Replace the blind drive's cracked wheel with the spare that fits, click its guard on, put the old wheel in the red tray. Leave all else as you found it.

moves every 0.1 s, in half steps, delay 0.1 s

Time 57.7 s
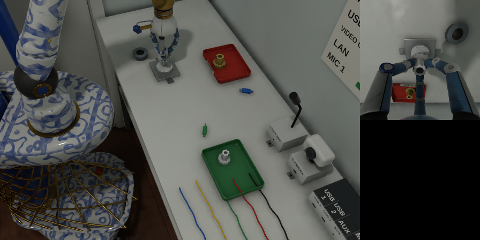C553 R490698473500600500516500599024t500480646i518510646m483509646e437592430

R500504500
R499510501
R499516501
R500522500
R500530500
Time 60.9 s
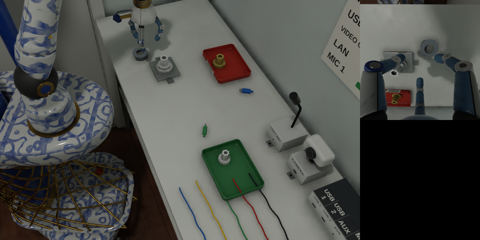C553 R471699489500600500516500599070t500457647i537521646m463521647e432591435

R484546512
R494532503
R499514499500500500500
R500504500
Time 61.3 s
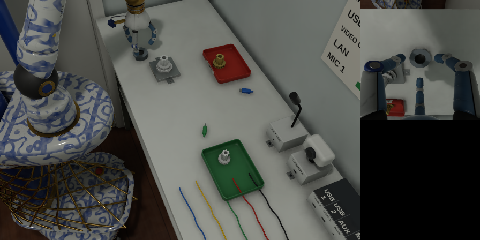C553 R467709492500600500516500599070t500457647i537521646m463521647e434594440

hold
hold
R500510500t500501500i499500500m501499500
R500520500500502500500m501500500
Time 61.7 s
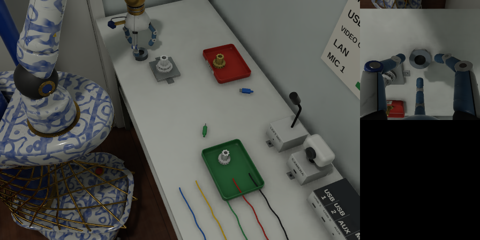C553 R467709493500600500516500599070t500457647i537521646m463521647e434594440

R500532500e504510518
R500536500
R499532499
R501522499
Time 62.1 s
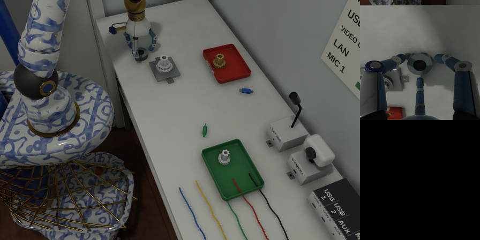C553 R467716493500600500517500599068t500458647i536521646m464521647e436596444

R500512500
R500504500
hold
Rt500503500i498498500m503498500
Rt500505500i496497500m505497500
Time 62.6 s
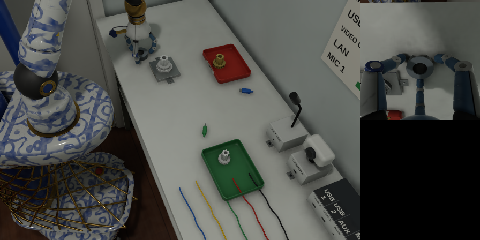C553 R467719493500600500517500599068t500458647i536521646m464521647e437597445

Rt500505500
Rt500506500i496498500m505497500
Rt500506500i496498500m505497500
Rt500506500i496498500m505497500
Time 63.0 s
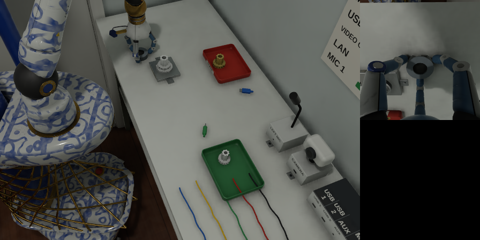C553 R467719493500600500517500599058t500463647i532519647m468518647e437597445

Rt500501500i499499500m502499500
Rt500509497i489493497m512493496
Rt500517493i479487491m522487490
Rt500523491i472484487m528483486
hold
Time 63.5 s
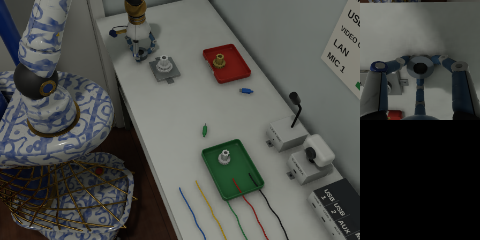C553 R467719493500600500517500599052t500467647i530517646m471517647e437597445

hold
R500488500
R500472500
R501446499
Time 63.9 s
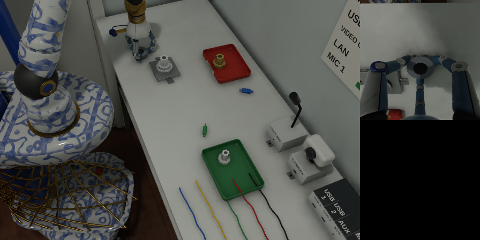C553 R467717493500600500517500599051t500467646i530518646m472517646e436597444

R507426493
R526424478
R548434463
R566460448
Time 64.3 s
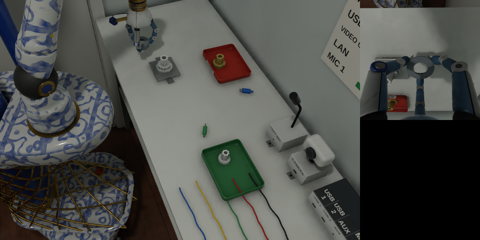C553 R471702489500600500517500599051t500467646i530518646m472517646e432592437

R574486438500498500500
R575500440
R565506447
R545512463
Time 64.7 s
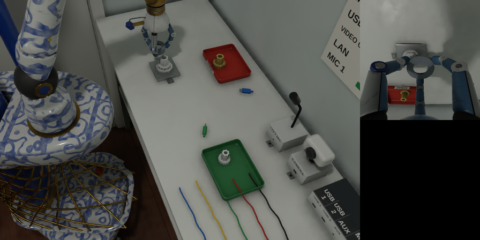C553 R486699477500600501516499599051t500467646i530518646m472517646e435591431

R523514481
R509510492
hold
hold
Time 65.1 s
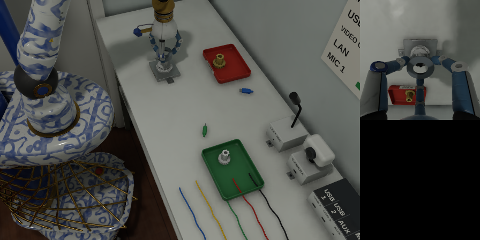C553 R491702473500600500516500599051t500467646i530518646m472517646e439593431

hold
R500510500
R499520501
R499526501
R500528500
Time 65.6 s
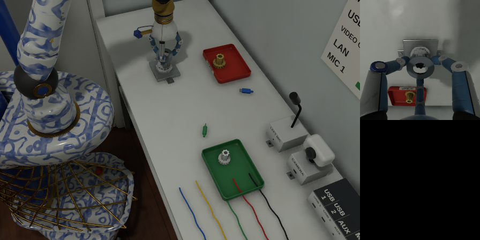C553 R491704473500600500516500599051t500467646i530518646m472517646e439593431

R500530500
R500530500
R500526500
R500524500
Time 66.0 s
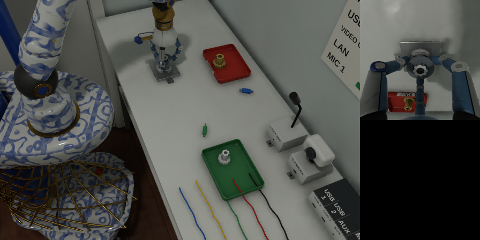C553 R491710473500600500516500599051t500467646i530518646m472517646e442595433

R499522499
R500518500
R500518500
R500524500
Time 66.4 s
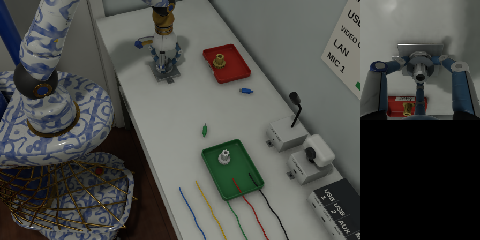C553 R491714473500600500516500599051t500467646i530517646m472517646e444597434

hold
hold
R500514500
R500506500
R500500500
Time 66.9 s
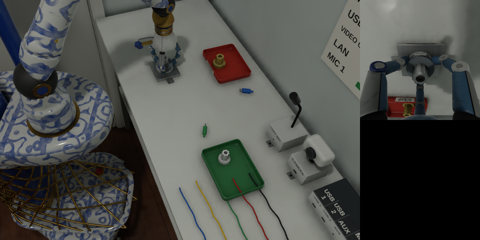C553 R490714473500600500516500599050t500467646i530517645m472516646e444597435

R500496500
R500496500
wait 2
Rt500511497i486492496m514492495
R500498500t500501500i499500500m501500500
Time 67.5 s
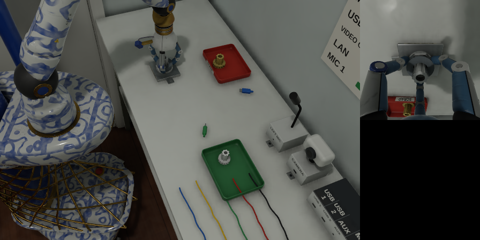C553 R490714473500600500516500599052t500466646i530517646m472516646e444597434

Rt500499500i501500500m499500500
R501498499i499500500m501500500
R501488499i500500499m500500499
R500472500t500499500
R500446500t500493500i506503500m493504500
R499424499t500486499i511507500m487507500
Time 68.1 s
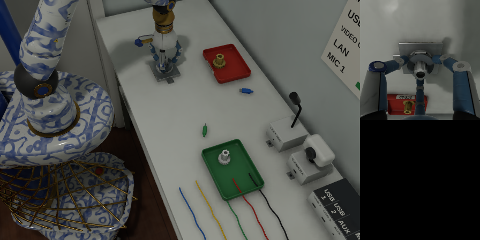C553 R491711473500600500516500599056t500464646i532519646m470517646e443595433

R492408497t500483500i515509501m484509501
R480404494499498501500t500487500m487507500
R461416485
R447436479t500497500
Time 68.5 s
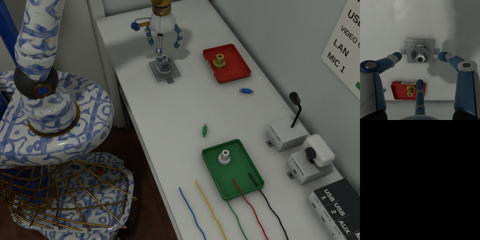C553 R489693472501600500515500599088t500448646i545526647m456526647e434590427

R451460480
R466480488
R485494495
R496498498
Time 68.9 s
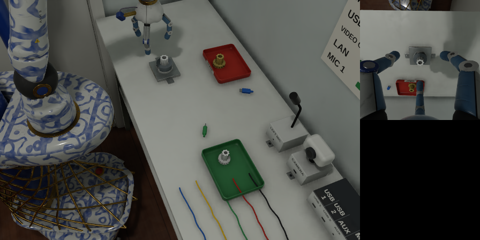C553 R479683469501600500515500599094t500445646i547527647m452527646e423585421

hold
hold
hold
hold
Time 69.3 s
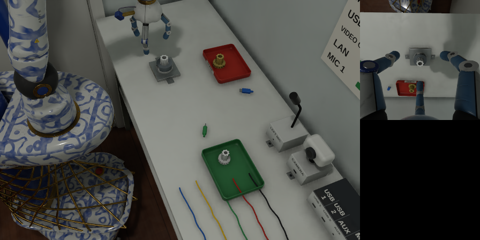C553 R479683469500600500515500599094t500445646i547527647m452527646e422585421

hold
hold
hold
hold
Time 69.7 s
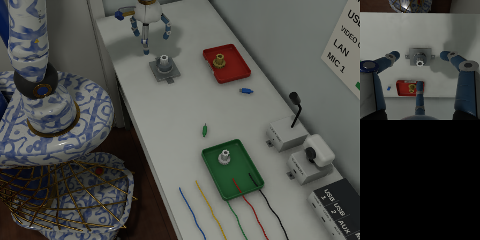C553 R479683469500600500515500599094t500445646i547527647m452527646e423585421

hold
hold
hold
hold
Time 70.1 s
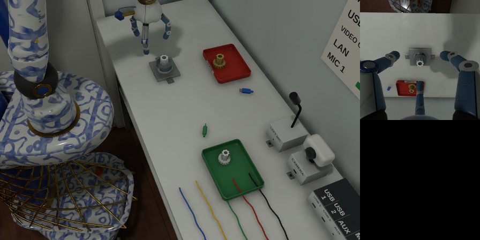C553 R479683469500600500515500599094t500445646i547527647m452527646e423585421

done
